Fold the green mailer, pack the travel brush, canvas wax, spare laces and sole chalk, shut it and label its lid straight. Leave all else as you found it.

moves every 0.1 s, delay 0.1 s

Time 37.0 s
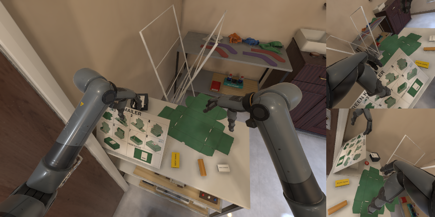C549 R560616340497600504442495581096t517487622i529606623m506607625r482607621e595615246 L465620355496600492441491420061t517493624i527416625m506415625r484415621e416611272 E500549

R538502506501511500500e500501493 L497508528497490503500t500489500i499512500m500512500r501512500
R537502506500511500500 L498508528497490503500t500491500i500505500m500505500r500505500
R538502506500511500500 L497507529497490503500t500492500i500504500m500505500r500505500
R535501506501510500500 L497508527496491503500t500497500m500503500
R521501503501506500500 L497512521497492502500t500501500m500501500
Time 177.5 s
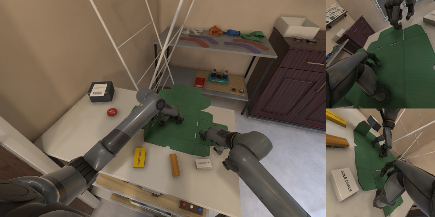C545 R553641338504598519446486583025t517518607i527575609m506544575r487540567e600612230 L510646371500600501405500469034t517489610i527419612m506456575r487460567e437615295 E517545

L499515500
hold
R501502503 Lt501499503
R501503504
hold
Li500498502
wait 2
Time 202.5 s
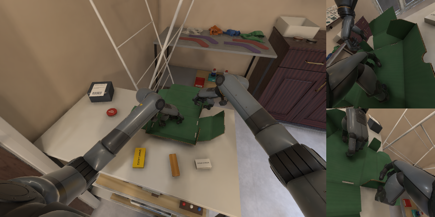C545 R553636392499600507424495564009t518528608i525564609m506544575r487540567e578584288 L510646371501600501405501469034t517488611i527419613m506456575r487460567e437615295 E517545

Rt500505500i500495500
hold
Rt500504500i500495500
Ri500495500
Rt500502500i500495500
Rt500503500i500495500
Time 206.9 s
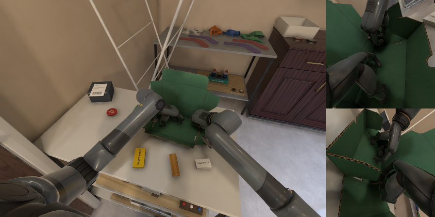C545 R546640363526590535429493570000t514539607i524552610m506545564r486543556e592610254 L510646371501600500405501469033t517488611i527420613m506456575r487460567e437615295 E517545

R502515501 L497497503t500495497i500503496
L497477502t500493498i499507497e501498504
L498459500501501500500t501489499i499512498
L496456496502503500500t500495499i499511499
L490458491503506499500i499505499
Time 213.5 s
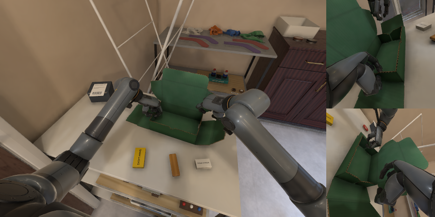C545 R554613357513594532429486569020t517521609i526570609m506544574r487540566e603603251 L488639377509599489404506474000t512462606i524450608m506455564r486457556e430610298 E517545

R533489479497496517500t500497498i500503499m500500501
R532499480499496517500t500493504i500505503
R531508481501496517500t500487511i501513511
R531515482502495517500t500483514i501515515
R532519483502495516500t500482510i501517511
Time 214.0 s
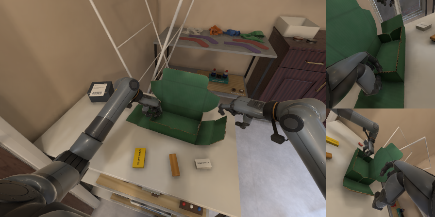C545 R569609344481593532432464563039t517508617i527584618m506544575r487540567e608605232 L488639377509599489404506474000t512462606i524450608m506455564r486457556e430610298 E517545

R529518485503495515500t500485503i501513505
R518512491502497510500t500489499i501513499
Rt500493498
hold
hold
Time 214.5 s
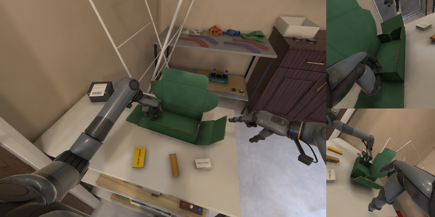C545 R578615338463586534436449558069t517489622i529604624m506544575r487540567e606608226 L488639377509599489404506474000t512462606i524450608m506455564r486457556e430610298 E517545

hold
hold
hold
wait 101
R506517499499500499500t500507502i499495502 L500511501502500501500
R511532496498500499500t500514502i499488502 L500510501505500502500
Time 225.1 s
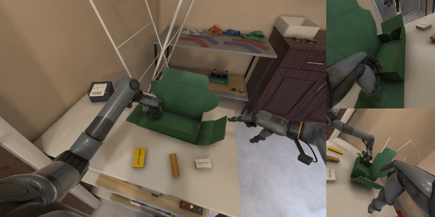C545 R579615338463587534436450558070t516488622i529605623m506544575r487540567e606608225 L488639377509599489404506474000t512462606i524450608m506455564r486457556e430611298 E517545

R512539494498500499500t500518501i498484501
R510536496
R500529502499500499500t500505500i499491499
R488520508499500499500t500504500i499496500
R482514511t500505500i500498500
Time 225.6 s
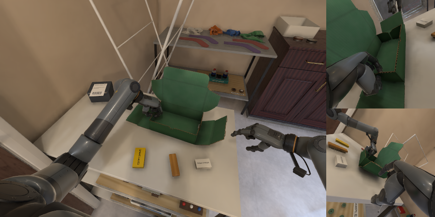C545 R582633336465588532435452559043t517506623i527587625m506544575r487540567e602611223 L488639377507600494404506474000t512462606i524450608m506455564r486457556e429611297 E517545

R480509512t500503500i500498500
R479495512501500501500
R479482512502500502500
R479481512501497501500
R480485513500494500500
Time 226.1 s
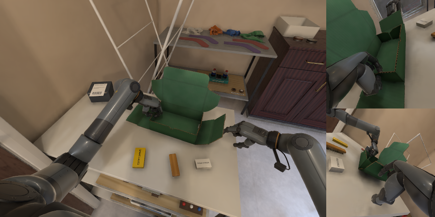C545 R571631341463587533435451558039t517509623i527584625m506544575r487540567e601612228 L489639377507600494404506474000t512462606i524450608m506455564r486457556e429611297 E517545

R479488514499493500500
R479488514499493499500
R478492515499493499500
R478496515499493499500
R477497515499493499500
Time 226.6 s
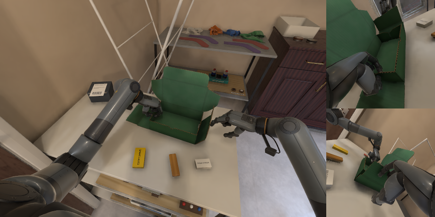C545 R559624348460588527427452549038t517509623i527583625m506544575r487540567e600610241 L488639377507600494404506474000t512462606i524450608m506455564r486457556e429611297 E517545

R476498515499493499500
R472501517498493497500
R469505518497493495500t500501500i500497500
R474509515497495494500t500503500 L499510501497501500500
R482512510497498494500i499496500 L499510501495501499500
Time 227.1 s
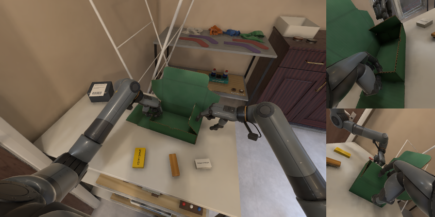C545 R544624355462591519419458541036t517509624i527580625m506544575r487540567e596607255 L488639377507600494404506474000t512462606i524450608m506455564r486457556e429611297 E517545

R490511506497500494500t500504500i500498500 L499511501493501499500
R494510505498501495500 L500511501493501499500
R495509505498500496500t500504500
R495508505498500496500t500504500i500497500
R498508503498500495500t500504500i500496500 L499511501497500501500
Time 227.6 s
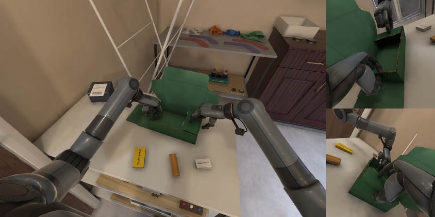C545 R540629357470594514415467541029t517514623i526576624m506544575r487540567e594605259 L489639377510599488404507474000t512461606i524450608m506455563r486457555e430610299 E517545

R501506502497501495500t500504500
R502505502497501495500t500504500
R502506502497500494500t500507500i500496500
R502506502497500494500t500499500
R502506502497500495500
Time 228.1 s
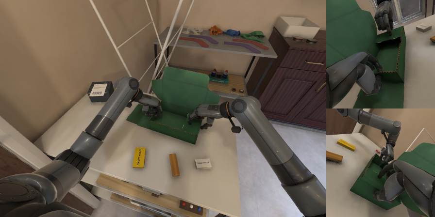C545 R540631357480597510413477543023t517520624i526576625m506544575r487540567e595603261 L489639377510599487404506474000t512461606i524450608m506455563r486457555e430610299 E517545

R503506502498500496500i499495500
R504505502498500496500t500508499i499493499m500500499r500500499
R503505502498500495500m500500498r500500498
R503505502497500495500m500500497
R503504502497500495500r500500498
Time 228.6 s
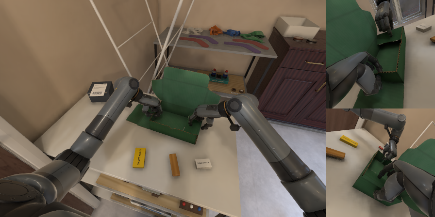C545 R541632357487599507411486544019t517524623i526575625m506544574r487540565e595602263 L489639377510599487404506474000t512461606i524450608m506455563r486457556e431610299 E517545

R503503502498500495500t501502500i500492499
R504504502498500496500m500500499
R504504501498500496500t500502500i499493499
R504504502498500496500
R503504502498500496500
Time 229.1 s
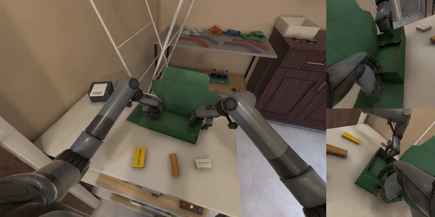C545 R542633356495600503411494544016t517527623i526574625m506544572r487540564e595600265 L489639377510599487404506474000t512461606i524450608m506455563r486457556e431610299 E517545

hold
hold
hold
R501502502 L501502502500500500500
hold
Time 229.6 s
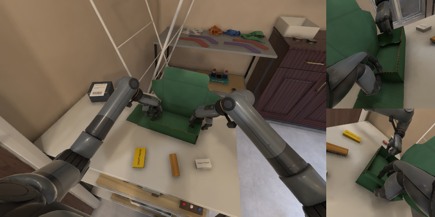C545 R543633356497600502410497544015t517527623i526573625m506544571r487540564e595600266 L489639377510599487404506474000t512461606i524450608m506455563r486457556e430610299 E517545

Rt500503500i499493499
hold
hold
Rt501504499 L497508498498501501500
L496513497497501501500
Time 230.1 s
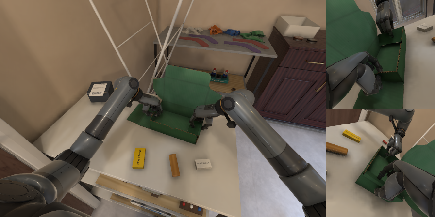C545 R542633356497600502410497544013t517528623i526571625m506544571r487540564e595600265 L489638377510599488404507473000t512461607i524450609m506455564r486457556e430610298 E517545

L497513496497501501500
Rt500503499 L498513496
hold
hold
R503501501500500502500t501501500i500497500 L498513498494501500500
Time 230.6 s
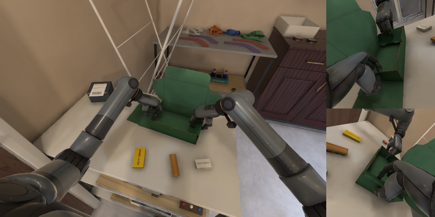C545 R542633356497600502411497545013t517528623i526571625m506544571r487540564e595600265 L488639377510599487404506474000t512461606i524450609m506455563r486457556e430610299 E517545

R505501501501501504500t500499501i500498500m500500503r500500503 L499513498492501500500
R504504501502501504500t501504500i500493499m500500502r500500501 L500513498493501500500
R502507502t500504499m500500499r500500499
R502509502500500501500t500496500i500495499m500500502r500500501
R502510502t500494501i500496500m500500502
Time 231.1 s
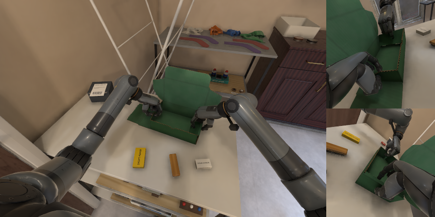C545 R543635356492600504411491545011t517530623i526570625m506544572r487540565e596601263 L488639377512597481404507474000t511461606i524449609m506455562r486457555e432609301 E517545

R501507502t500493501
Rt500497500
R501502502m500500502 L501502502500500500500
Rt500501500
R501502502i500497499
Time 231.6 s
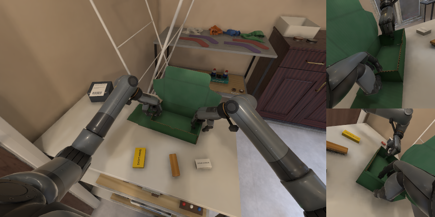C545 R543635356492600504411491545016t517524623i525569625m506544574r487540567e595601262 L489638377512598482404507473000t512461606i524450609m506455563r486457556e431609300 E517545

R501502501500500500500m500500502
hold
R500502501t500501500 L499503500
R501506501t500505500i500499500m500500501 L499507499498501501500
R502512501 L498512497497501502500
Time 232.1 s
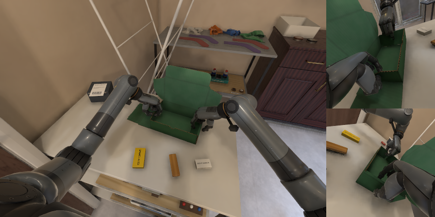C545 R543636356492600504411491545014t517526624i525569625m506543574r487540567e595602263 L489638377512598482404507474000t512461606i524450609m506455563r486457556e431609301 E517545

R502515500t500505500 L498514497497501502500
R503517500t500504500i500499500m500500502
R503520500t500502499i500497499 L499514497497501501500
R503522500t501515495i499484495m500500502r500500498
R504522499t503527490i498473490m500499501r500500497 L500514497
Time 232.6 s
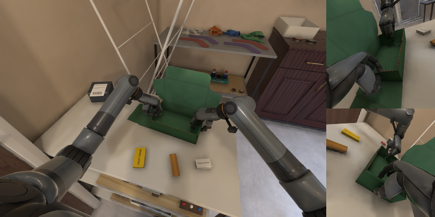C545 R543637357492599506411490545011t517529623i525566624m506545568r487540566e595602263 L489639378512597481404506474000t511460606i524449609m506455563r486457556e432608302 E517545

R505521499t504534486i498469486m500499500
Ri498476488m500499500r500500497
Rt504533486i498476488m500499500r500500497
Ri498477489m500499500 Lt509483490i499518486
Rt503525491i498482493m500498500r500500497 Lt508487493i499515489
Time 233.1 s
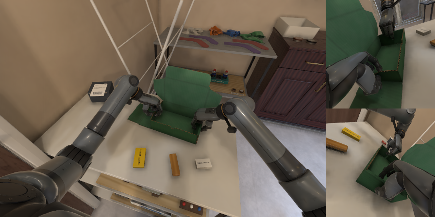C545 R543638357493600506411491545007t516531623i525560623m506548565r487540561e595602264 L489639378512597481404506474000t511460606i524449609m506455563r486457556e432608302 E517545

R504520500t503520493i499487495m500498500 Lt508490495i499512492
R504521500t502516495i499490496r500501497 Lt507492496i499510493
R505521499t502514496i499492497m500498500 Lt507493497i499509494
Rt502512497i500494498r500501498 Lt507495498i500508495
Rt502511498i500495499r500501498 Li499507496
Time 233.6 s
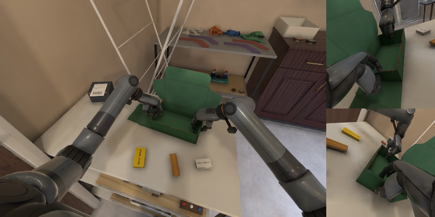C545 R544638357493600506411491545008t516531623i525561623m506548564r487541558e595602263 L489639378512597481404506474000t512461606i524449609m506455563r486457556e432608302 E517545

Rt501510498 Lt506495499
R505521499i499496500r500501499
Ri500496499 Lt505495498r500500501
Rt503521493i499487495m500497501r500500501 Lt505489495i499512493m500500502r500501502
Rt504531487i498476488 Lt507483490i499517487
Rt504533486i498475488m500497500 Lt507481489i499518486m500500501r500500501
hold
Rr500501499 Lr500499500
Rt505533486 Li498519485
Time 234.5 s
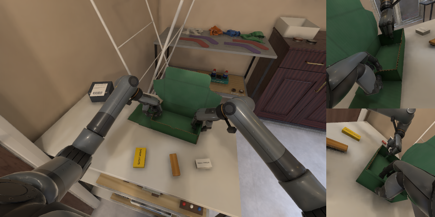C545 R544638357493600506411491545007t516530623i525560623m506547564r486543556e595602264 L489639378512597481404506474000t513461607i524449609m506455564r486457556e432609302 E517545

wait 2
R504512500t503522492i499484493m500499500
R504504500t501505499i500496499m500500501
R503500501t500499500i500500499
R503496501t500498500i500500499
R502494501500500502500t500498500i500499499
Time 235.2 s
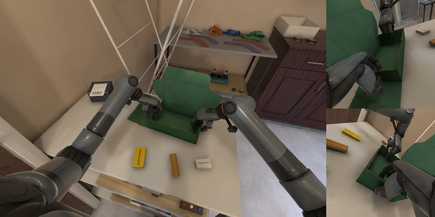C545 R544637356493600504411492545010t516530623i525564623m506547564r486543556e595602263 L488639377512597481404506474000t513461607i524449609m506455563r486458556e431609301 E517545

R502493502501500502500t500498500
Rt500497500i500498500m500500501r500499501
R501500502t500498500i500497500 L500511499
Rt501502501i500504502m500496510r500497510
Rt501504501i500504501
